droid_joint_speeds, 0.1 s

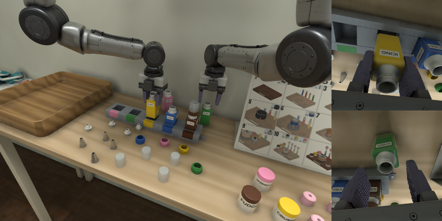R joints -5 21 -35 97 15 -81 28, 298 -175 116, 0 0 -100, 13 -99 0, 56. L joints 4 17 -68 97 10 -82 65, 204 26 113, 0 0 -100, -4 -100 0, 39. Torso joints 727. Base. Camera -349 -199 422, 82 25 -51, 33 -94 6

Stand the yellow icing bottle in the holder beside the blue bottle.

[0.00, 0.00, 0.00, 0.00, 0.00, 0.00, 0.00, 0.40, 0.00, -0.03, 0.00, -0.11, -0.01, 0.08, -0.01, 0.62, 0.000, 0.000, 0.000, 0.00]
